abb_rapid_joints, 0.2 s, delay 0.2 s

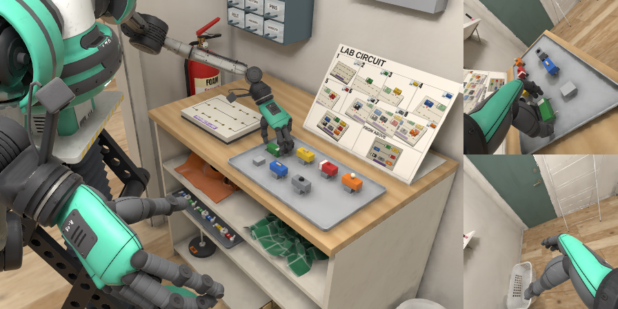R joints -8 17 57 140 48 -91 69, 348 -446 424, 71 49 -51, 43 -87 -23, 96, tips 15 -12 123, 21 106 124, 4 106 125, -13 107 122, -28 104 102. L joints 3 50 -19 78 85 -45 -65, 426 372 35, 6 5 -100, -68 73 0, 70, tips 15 -5 125, 24 -89 126, 6 -90 125, -10 -40 66, -21 -39 60. Torso joints 406. Base. Camera 434 -776 766, -10 83 -56, 99 11 -2
T_ROB_R: MoveAbsJ [-7.8,16.7,57.0,139.8,48.2,-91.0,68.8], vmax, fine, tool0;
T_ROB_R: g_MoveTo 96.0;
T_ROB_R: Set_thumb [14.9,-12.0,123.1];
T_ROB_R: Set_index [21.1,105.6,124.2];
T_ROB_R: Set_middle [3.9,106.3,125.3];
T_ROB_R: Set_ring [-12.5,106.7,121.6];
T_ROB_R: Set_little [-28.1,104.4,102.2];
T_ROB_L: MoveAbsJ [3.4,49.9,-18.9,77.5,84.6,-44.8,-64.6], vmax, fine, tool0;
T_ROB_L: g_MoveTo 69.6;
T_ROB_L: Set_thumb [14.9,-5.2,124.5];
T_ROB_L: Set_index [23.6,-89.2,125.6];
T_ROB_L: Set_middle [5.8,-90.4,125.1];
T_ROB_L: Set_ring [-10.2,-40.4,65.9];
T_ROB_L: Set_little [-21.5,-39.3,59.7];
Set_torso [406.2];
Set_base [0.0,0.0,0.0];

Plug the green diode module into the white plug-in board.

T_ROB_L: MoveAbsJ [3.8,49.0,-19.2,76.2,84.5,-44.4,-65.7], vmax, fine, tool0;
T_ROB_L: g_MoveTo 67.4;
T_ROB_L: Set_thumb [15.0,-5.3,123.8];
T_ROB_L: Set_index [23.6,-88.2,124.8];
T_ROB_L: Set_middle [5.8,-87.6,125.1];
T_ROB_L: Set_ring [-10.4,-40.4,65.9];
T_ROB_L: Set_little [-20.4,-39.3,59.4];
Set_base [0.0,-0.1,0.0];
